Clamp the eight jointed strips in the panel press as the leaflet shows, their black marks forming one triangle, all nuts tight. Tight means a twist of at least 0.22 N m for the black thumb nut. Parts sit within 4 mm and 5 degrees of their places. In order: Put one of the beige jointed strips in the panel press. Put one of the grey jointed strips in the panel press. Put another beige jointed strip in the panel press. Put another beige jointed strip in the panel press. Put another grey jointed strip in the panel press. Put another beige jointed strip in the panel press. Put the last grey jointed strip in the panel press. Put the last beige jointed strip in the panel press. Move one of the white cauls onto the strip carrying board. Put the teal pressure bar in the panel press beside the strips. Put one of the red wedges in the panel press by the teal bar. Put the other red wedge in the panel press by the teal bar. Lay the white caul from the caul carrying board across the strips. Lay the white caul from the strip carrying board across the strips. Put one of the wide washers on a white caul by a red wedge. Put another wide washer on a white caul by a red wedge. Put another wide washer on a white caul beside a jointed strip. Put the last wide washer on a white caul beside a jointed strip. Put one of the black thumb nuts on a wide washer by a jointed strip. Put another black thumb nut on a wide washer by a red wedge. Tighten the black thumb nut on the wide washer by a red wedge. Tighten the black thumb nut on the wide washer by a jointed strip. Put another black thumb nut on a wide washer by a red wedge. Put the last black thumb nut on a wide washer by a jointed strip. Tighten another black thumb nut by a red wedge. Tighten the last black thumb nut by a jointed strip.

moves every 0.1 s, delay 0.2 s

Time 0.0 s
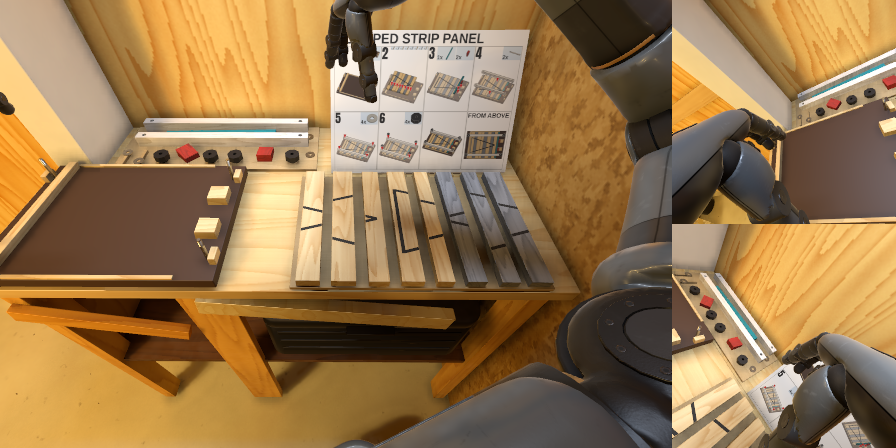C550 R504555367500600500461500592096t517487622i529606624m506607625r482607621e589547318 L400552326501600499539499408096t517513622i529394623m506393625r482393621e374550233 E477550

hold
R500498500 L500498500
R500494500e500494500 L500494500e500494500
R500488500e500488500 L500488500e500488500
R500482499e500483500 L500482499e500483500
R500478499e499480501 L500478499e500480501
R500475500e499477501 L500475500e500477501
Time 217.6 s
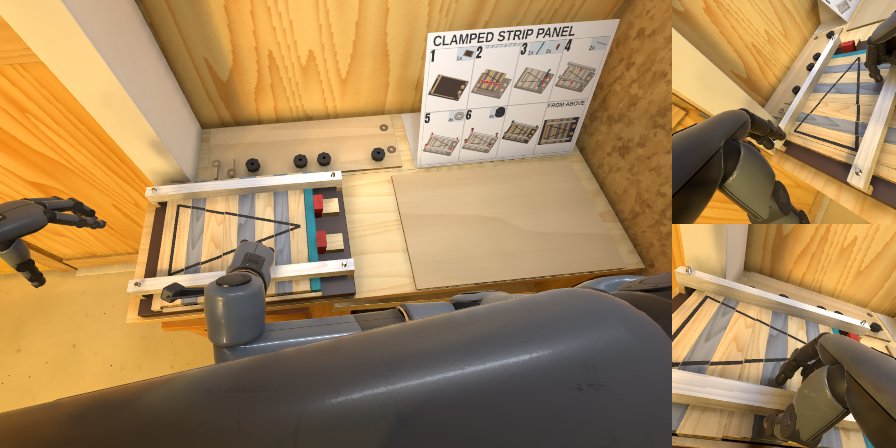C564 R454649297471596498519508598020t517521624i526571625m506544574r487540566e552619269 L388623299500600500456500410096t517513622i529394623m506393625r482393621e395592194 E488563

R500498500
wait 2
Rt506503501i500505500m500500502
Rt531518497i502526499m500501517r500500509
Rt549538484i505548490m500533546r500511536
Rt546555467i506557478m500586540r496554552
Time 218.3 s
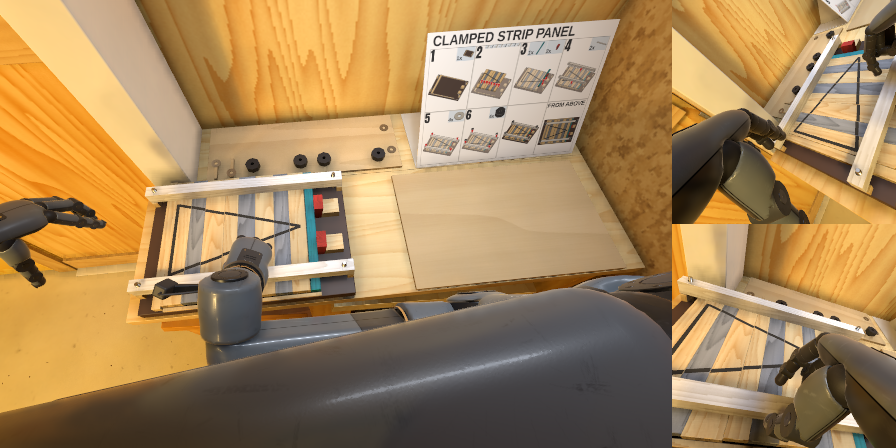C564 R454645297471596498519508598020t518522624i526572625m506544575r487540566e551619269 L388623299500600500456500410096t517513622i529394623m506393625r482393621e395592194 E488563

Rt517562456i505543476m500604508r492596526
Rt494547465i503524482m500578481r491593494
Rt486526481i501508493m500524487r495547484
Rt490509495i500499500m500502498r499510492
R500500500t495497506i499491508m500474515r501489508
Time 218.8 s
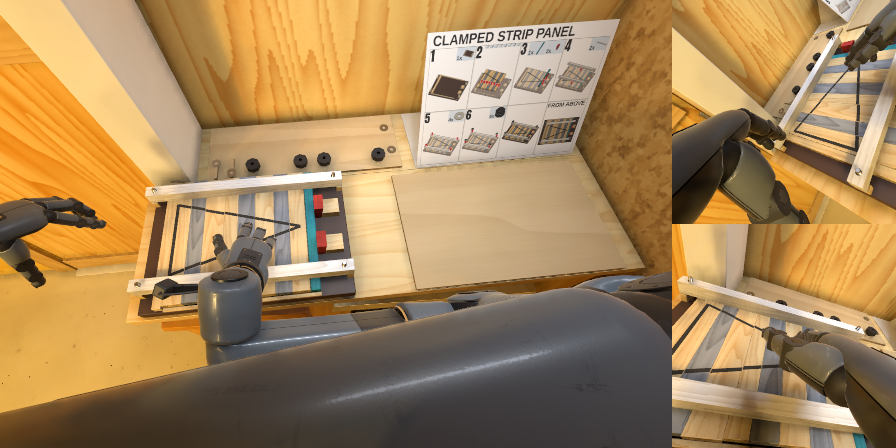C564 R454645297471596498519508598034t574585586i532635604m506635617r482610618e551619269 L388623299500600500456500410096t517513622i529394623m506393625r482393621e395592194 E488563

Rt492489513i498485512m500422510r505444516
Rt484483516i497476517m500399472r508407487
Rt478484512m500423446r507416449
Rt483488508r503456442
Rt491494501i499494503r500492465
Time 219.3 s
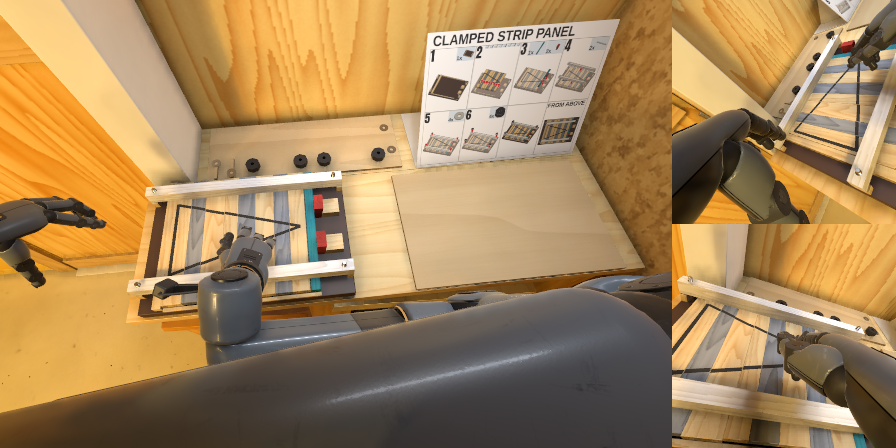C564 R454645297471596498519508598001t557594585i532628610m506594625r482603620e551619269 L388623299500600500456500410096t517513622i529394623m506393625r482393621e395592194 E488563

Rt497495502i500497501m500500493
Rt498497502m500501494r500501496
R509501505500501499500t498498501
R524503512500502497500e518499504
R540505519500504495500e529498505
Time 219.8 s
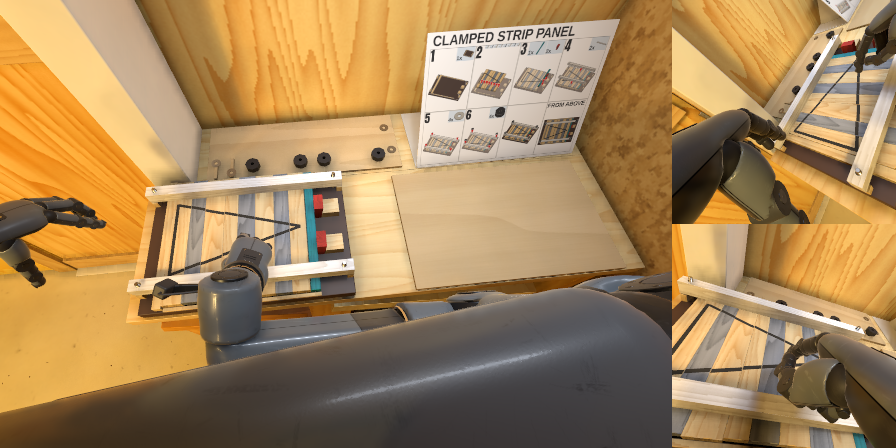C564 R454645297471596498519508598000t537579594i530610621m506540568r487537561e551619269 L388623299500600500456500410096t517513622i529394623m506393625r482393621e395592194 E488563

R551506525500505494500e537496503
R556506527501505494500e540494501
R558506528501506493500e541491500
R558507528500506492500e538489499
R556507529500506492500e536487500
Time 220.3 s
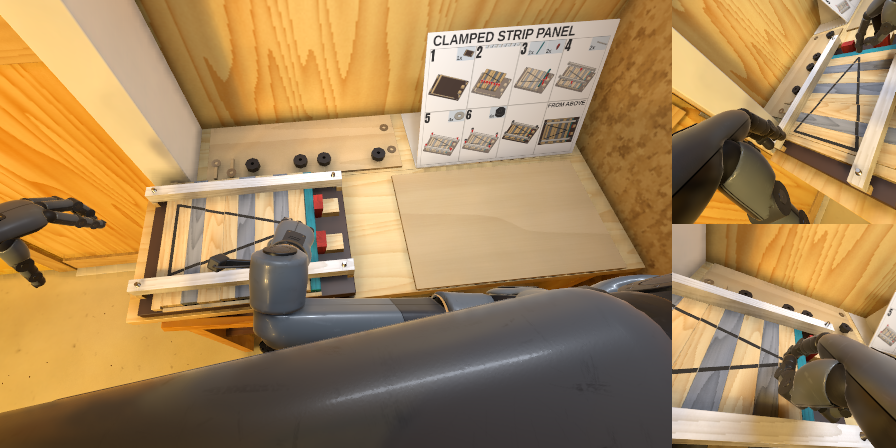C564 R476647308479598500526506596000t535578595i530610621m506541564r487538559e567617270 L388623299500600500456500410096t517513622i529394623m506393625r482393621e395592194 E488563

R553507535501506493500e530486503
R548507542501506492500e522487508
R539508549500506492500e510489515
R530507556499507492500e499492522
R521506561499506493500e489494528
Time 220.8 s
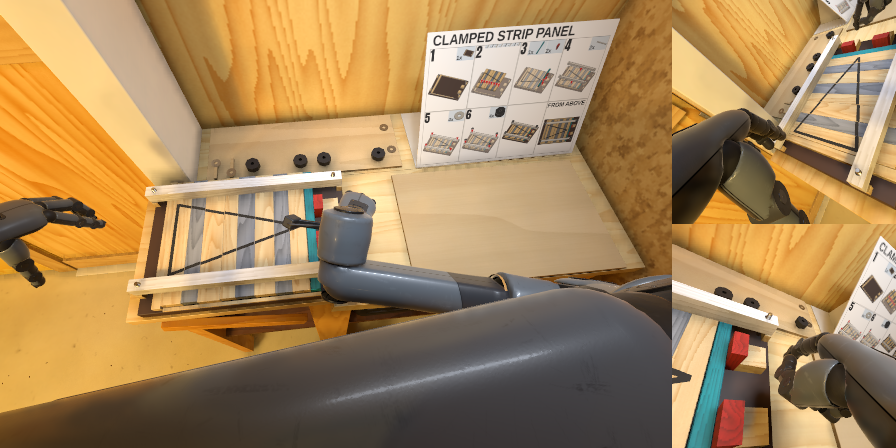C564 R506652326493600502537501593000t535578595i530610621m506540564r487538559e585610272 L388623299500600500456500410096t517513622i529394623m506393625r482393621e395592194 E488563

R515506563500506493500e482494532
R512507564500506493500e477492534
R511506564500505493500e474490535
R511506564500505494500e471488535
R511506563500505494500e468486534
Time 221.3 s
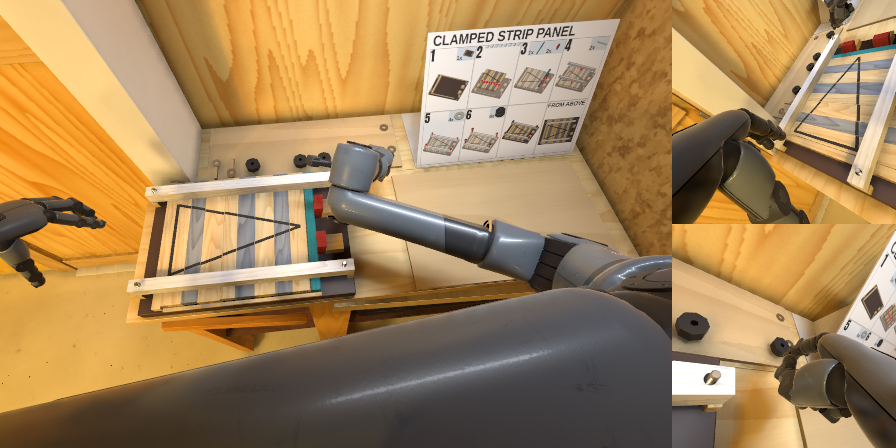C564 R518656355506600500547497588000t535578595i530610621m506540564r487538559e579606287 L388623299500600500456500410096t517513622i529394623m506393625r482393621e395592194 E488563

R509507554500505494500e468486529
R507510540500503496500e472488521
R504508523501501498500
R501503509
hold
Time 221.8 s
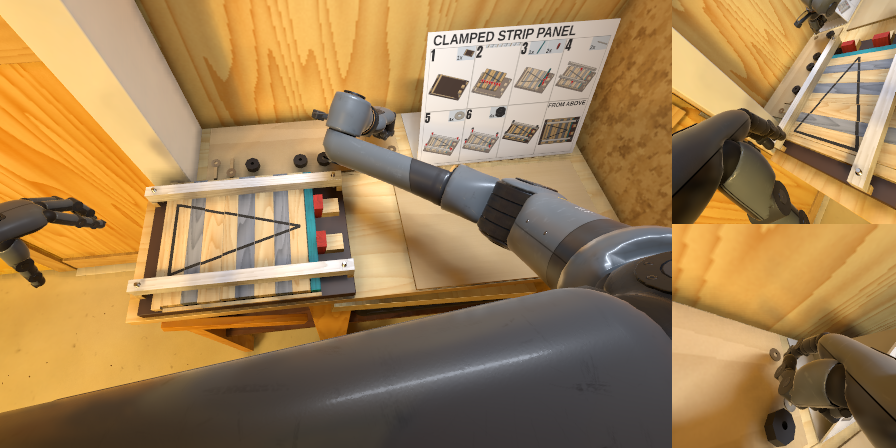C564 R524660389518598497555493583000t535578595i530610621m506540564r487538559e563599303 L388623299500600500456500410096t517513622i529394623m506393625r482393621e395592194 E488563

R500500499501500500500
hold
R500502501
R499504502
R499505501
